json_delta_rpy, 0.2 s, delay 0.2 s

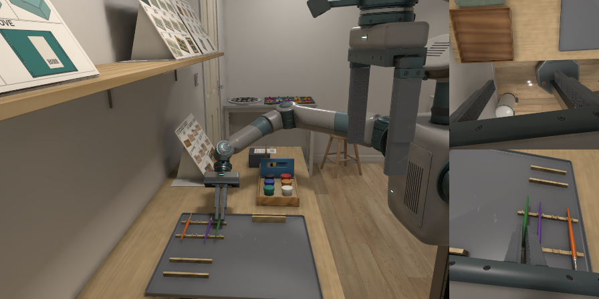R 649 -205 47, 6 70 -71, 100 -9 0, 8. L 396 395 476, 0 0 -100, 0 -100 0, 128. Base. Camera 594 861 627, 3 -95 -30, -100 -2 -4

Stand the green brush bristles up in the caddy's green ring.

{"right": {"position": {"x": -10.7, "y": -16.1, "z": 53.6}, "rotation": {"roll": -2.9, "pitch": -1.6, "yaw": 2.1}, "grip": 0.00}}
